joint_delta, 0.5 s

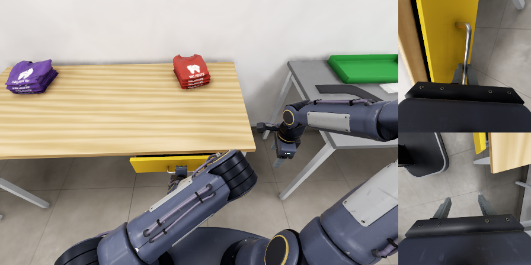R joints 27 24 20 112 -39 49 -62, 407 -298 942, 0 -1 -100, 99 -17 0, 66. L joints -58 98 -37 114 19 -40 -48, 462 57 727, 71 1 -70, -70 0 -71, 10. Torso joints 550. Base. Head -2 52. Camera 47 -5 1557, 61 -2 -79, -4 -100 0

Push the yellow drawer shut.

L504517488480509481497497 B500500500
